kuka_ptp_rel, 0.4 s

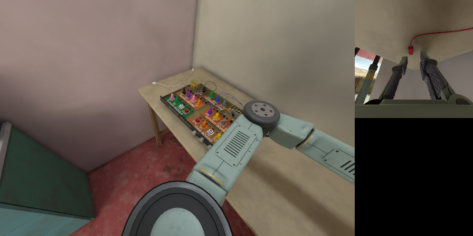R joints 36 91 89 104 63 70 -127, 109 -479 50, -54 8 -84, -15 -99 0, 30. Torso joints 621. Base. Camera 235 0 548, 67 0 -75, 0 -100 0

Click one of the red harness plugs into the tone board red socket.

PTP_REL {A1 -0.44, A2 -0.26, A3 0.38, A4 0.68, A5 0.36, A6 -0.40, A7 -0.07}
